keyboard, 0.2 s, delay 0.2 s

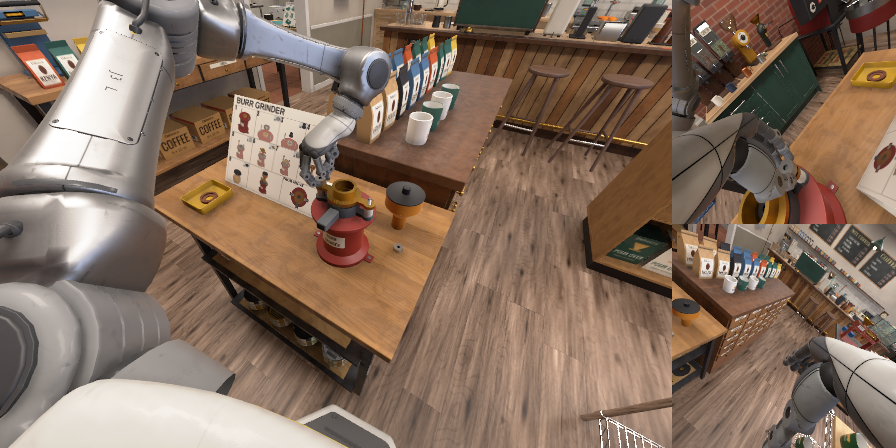R 499 102 75, 0 100 0, 42 0 91, 104, tips 9 -10 133, 25 112 135, 7 113 135, -11 113 131. L -36 335 483, 1 100 -1, 80 -1 60, 16, tips 16 -35 134, 26 -67 135, 6 -67 134, -11 -47 60. Base. Head 25 45. Camera 546, 0 71 70, 100 0 0

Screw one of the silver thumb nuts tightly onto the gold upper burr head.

L> e22 x15
